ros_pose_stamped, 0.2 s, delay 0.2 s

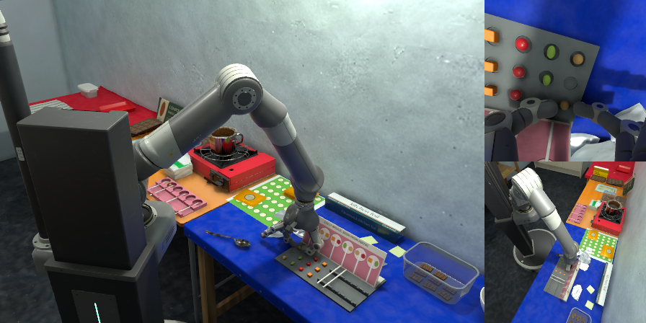R 322 -457 12, 2 3 -100, 45 89 4, 21, tips 0 -23 158, 30 125 157, 0 22 160, -30 122 159. Base. Camera -798 -481 917, 87 17 -46, 19 -98 -1
pose: {position: {x: 0.3216, y: -0.4572, z: 0.0121}, orientation: {x: 0.231, y: 0.973, z: 0.019, w: 0.005}}
gripper: {position: 0.0214}
thumb: {thumb_x: 0.0000, thumb_y: -0.0231, thumb_z: 0.1580}
index: {index_x: 0.0303, index_y: 0.1247, index_z: 0.1566}
middle: {middle_x: 0.0000, middle_y: 0.0216, middle_z: 0.1602}
ring: {ring_x: -0.0303, ring_y: 0.1225, ring_z: 0.1590}
base: {forward: 0.0000, left: 0.0000, turn_left: 0.000}

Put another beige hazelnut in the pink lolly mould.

pose: {position: {x: 0.3209, y: -0.4568, z: 0.0120}, orientation: {x: 0.231, y: 0.973, z: 0.018, w: 0.005}}
gripper: {position: 0.0107}
thumb: {thumb_x: 0.0000, thumb_y: -0.0181, thumb_z: 0.1580}
middle: {middle_x: 0.0000, middle_y: 0.0166, middle_z: 0.1602}
ring: {ring_x: -0.0303, ring_y: 0.1245, ring_z: 0.1570}
base: {forward: 0.0000, left: -0.0001, turn_left: 0.000}
